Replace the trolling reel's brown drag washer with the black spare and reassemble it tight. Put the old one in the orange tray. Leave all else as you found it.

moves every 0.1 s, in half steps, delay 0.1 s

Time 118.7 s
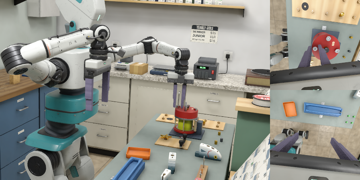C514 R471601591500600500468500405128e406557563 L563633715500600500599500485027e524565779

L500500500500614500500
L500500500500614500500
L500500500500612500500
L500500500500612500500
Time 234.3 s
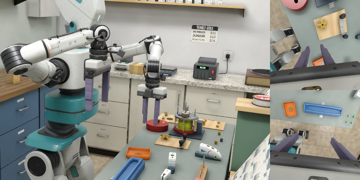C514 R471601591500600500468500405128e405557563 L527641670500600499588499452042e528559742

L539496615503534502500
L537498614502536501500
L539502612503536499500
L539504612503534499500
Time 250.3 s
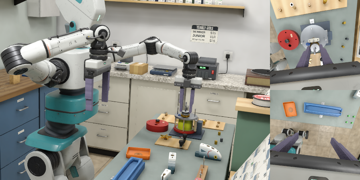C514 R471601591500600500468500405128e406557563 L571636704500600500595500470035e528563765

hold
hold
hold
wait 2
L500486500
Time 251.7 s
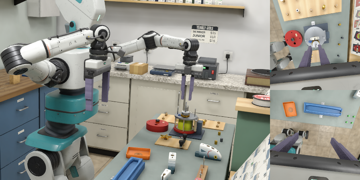C514 R471601591500600500468500405128e406557563 L571620707500600500595500470025e526556766

L494510582
L491524597
L491536607
L490550609
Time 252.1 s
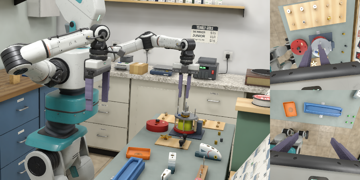C514 R471601591500600500468500405128e406557563 L569623726500600500595500470025e522558781

L491560604
L492570591e464530562
L495574576
L496572553
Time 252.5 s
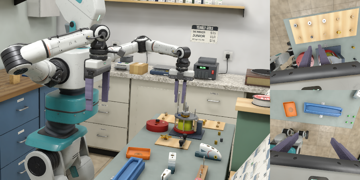C514 R471601591500600500468500405128e406557563 L567637748500600500595500470025e513566798

L498566532
L497548515
L499530504
L500514500
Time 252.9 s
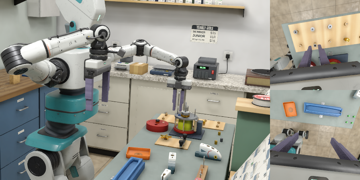C514 R471601591500600500468500405128e406557563 L567649754500600500595500470025e511572802

L500504500
L500500500
hold
L500502500
L500508500
L502518501
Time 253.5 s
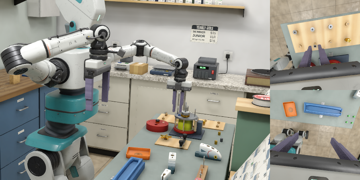C514 R471601591500600500468500405128e406557563 L567651754500600500595500470025e511572802

L502526501
L500530500
L500528500
L500524500
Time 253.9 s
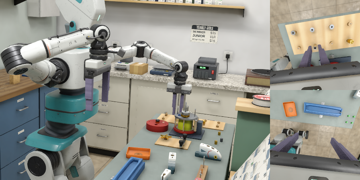C514 R471601591500600500468500405128e406557563 L567656754500600500595500470025e512574802

L500518500
L500514500
L500508500
hold
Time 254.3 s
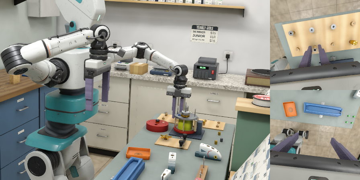C514 R471601591500600500468500405128e406557563 L567661754500600500595500470025e512575802

L500500500
L500500500500500500481
hold
hold
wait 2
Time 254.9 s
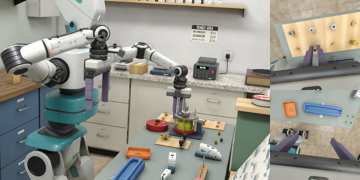C514 R471601591500600500468500405128e406557563 L567661754500600500595500470014e512575802

hold
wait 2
L500486500
L501470498
L502452494
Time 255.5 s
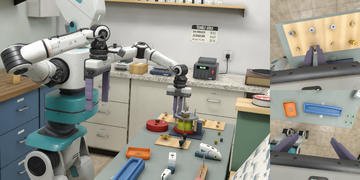C514 R471601591500600500468500405128e406557563 L567660754500600500595500470013e512575802

L501434488e501476496
L501418469e508468484
L503410449e517464471
L506412430e525458454
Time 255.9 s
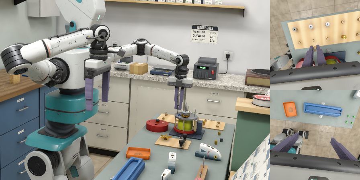C514 R471601591500600500468500405128e406557563 L567643749500600500595500470013e512570801

L508418416
L507428406
L507438399
L506452396
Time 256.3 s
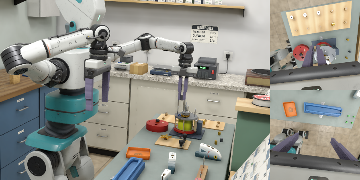C514 R471601591500600500468500405128e406557563 L569627733500600500595500470013e519561788

L509462400
L506476415
L505488431
L505500453
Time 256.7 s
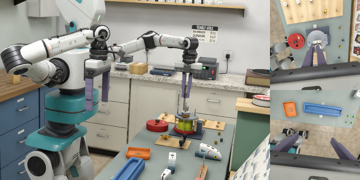C514 R471601591500600500468500405128e406557563 L570619711499600501595501470013e525556770

L502508472
L501508488
hold
hold
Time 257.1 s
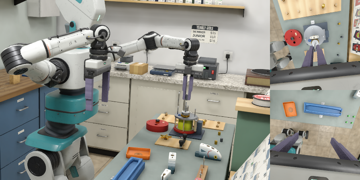C514 R471601591500600500468500405128e406557563 L571620704500600500595500470013e526557764

L500504500e497494501
L500508500
L500514500
L502522501
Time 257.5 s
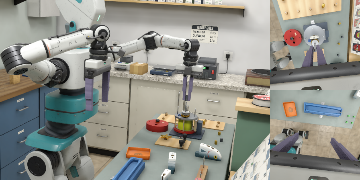C514 R471601591500600500468500405128e406557563 L571621704500600500595500470013e526556764

L502526501
L500528500
L500528500
L500528500
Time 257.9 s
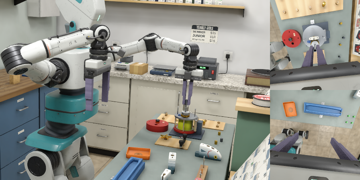C514 R471601591500600500468500405128e406557563 L571627704500600500595500470013e527558765

L500530500
L500528500
L500524500
L500520500500500500512
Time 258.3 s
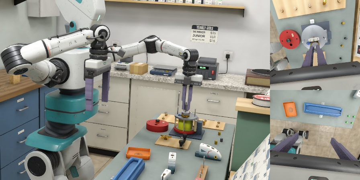C514 R471601591500600500468500405128e406557563 L571632704500600500595500470013e528561765

L500512500
hold
hold
hold
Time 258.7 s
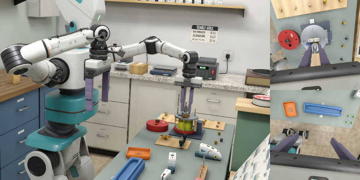C514 R471601591500600500468500405128e406557563 L571635704500600500595500470025e528562765

hold
L500488500
L500474500
L500460500
L500452500
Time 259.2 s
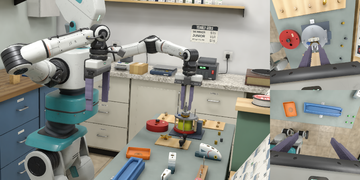C514 R471601591500600500468500405128e406557563 L571631704500600500595500470025e528561765

L500450500
L497456501500500500509
L489468505
L478480512
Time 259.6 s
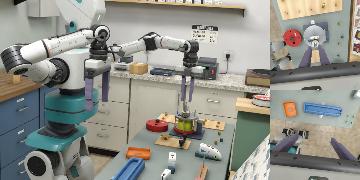C514 R471601591500600500468500405128e406557563 L570621704500600500595500470025e526557765

L461494522e485488541
L446506531e482490553
L431518538
L424532543
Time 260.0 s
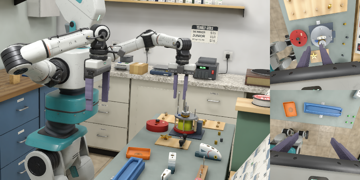C514 R471601591500600500468500405128e406557563 L561621710500600500595500470034e523555773

L422550545
L426562542
L439572534
L455576525e490526529
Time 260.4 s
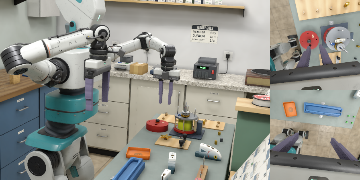C514 R471601591500600500468500405128e406557563 L544632719501600500595499470034e518559788

L471570514e496522517
L486558507e501518506
L493542503
L497526501
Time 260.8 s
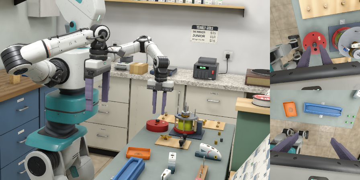C514 R471601591500600500468500405128e406557563 L539646722500600500595500470034e517565793

L500512500
hold
hold
L502510501
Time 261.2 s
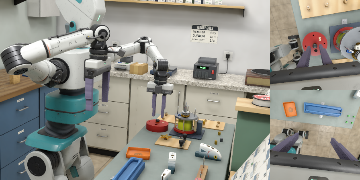C514 R471601591500600500468500405128e406557563 L538649722500600500595500470034e517566792

L502522501
L501528503
L500528500
L500524500
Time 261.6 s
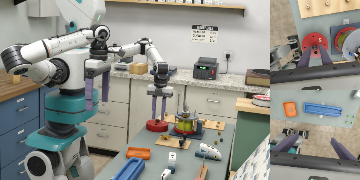C514 R471601591500600500468500405128e406557563 L539654722500600500595500470034e518568792

L500520500
L500510500
hold
L500500500
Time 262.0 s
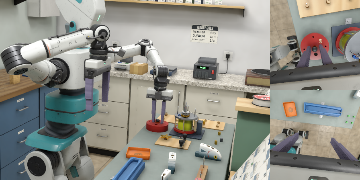C514 R471601591500600500468500405128e406557563 L539657722500600500595500470034e519569792

L500500500500500500476
hold
hold
hold
hold
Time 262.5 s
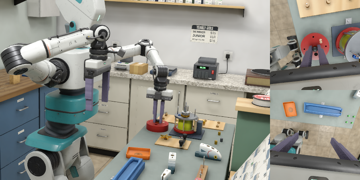C514 R471601591500600500468500405128e406557563 L539657722500600500595500470021e519569792

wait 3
L500488500
L500472500
L501452498
L501434498
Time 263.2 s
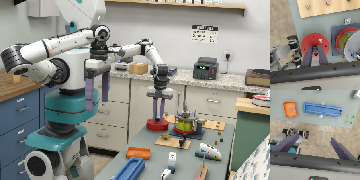C514 R471601591500600500468500405128e406557563 L539655722500600500595500470021e518569792

L503416499e489466502
L507402497e488460499
L513392494e492462494
L523390494e496460485
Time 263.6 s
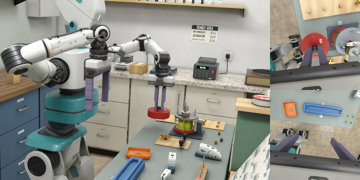C514 R471601591500600500468500405128e406557563 L539637722500600499595500470021e516562793

L537394488e502458472
L547402483501500498500
L560422478
L573446477
